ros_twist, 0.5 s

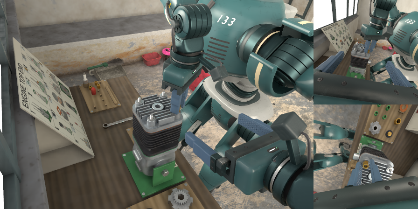R 289 142 997, 1 0 -100, 85 53 1, 21. L 311 305 1072, 1 -97 -26, -100 -1 0, 110. Base. Camera 563 511 1366, -39 -67 -63, -89 45 6

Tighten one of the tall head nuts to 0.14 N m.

right_twist: {linear: {x: 0.001, y: 0.001, z: 0.000}, angular: {x: -0.02, y: 0.00, z: 1.58}}
right_gripper: {position: 0.021}
left_twist: {linear: {x: 0.000, y: 0.000, z: 0.000}, angular: {x: 0.00, y: 0.00, z: 0.00}}
left_gripper: {position: 0.110}
cmd_vel: {linear: {x: 0.000, y: 0.000}, angular: {z: 0.000}}
